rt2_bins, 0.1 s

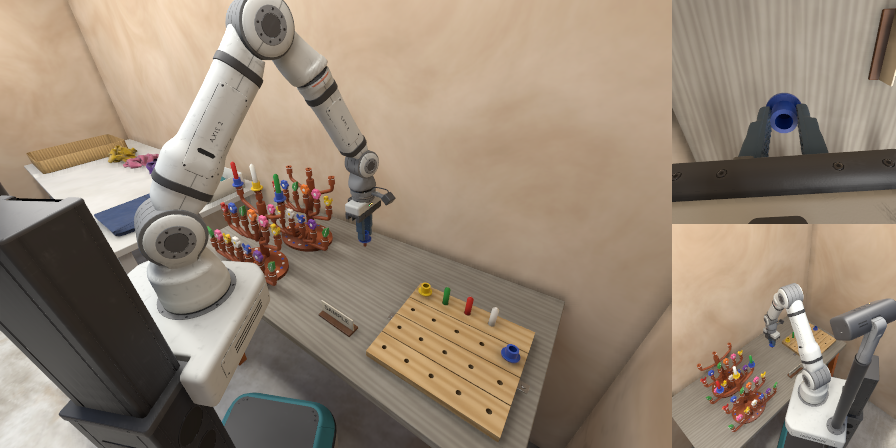R 391 -331 163, 0 -1 -100, -88 48 -1, 25. Base. Camera -350 -426 667, 82 20 -53, 19 -98 -8

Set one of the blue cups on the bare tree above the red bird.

0 139 141 136 128 128 128 254 128 128 128
